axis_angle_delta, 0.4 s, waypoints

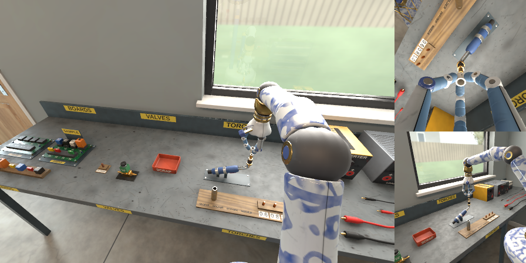R 584 21 221, -1 0 -100, 98 18 -1, 15, tips 0 -15 146, 14 8 146, -13 7 146. Base. Camera 26 165 710, 78 14 -60, 17 -99 0

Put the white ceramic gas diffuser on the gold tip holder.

position: 0.3 -0.1 -0.9; rotation: 0.00 0.00 1.00 3.0; gripper: 0.0; thumb: 0.0 0.8 -0.4; index: -1.0 -0.7 -0.5; middle: 1.1 -0.5 -0.6
base: 0.0 0.0 0.0
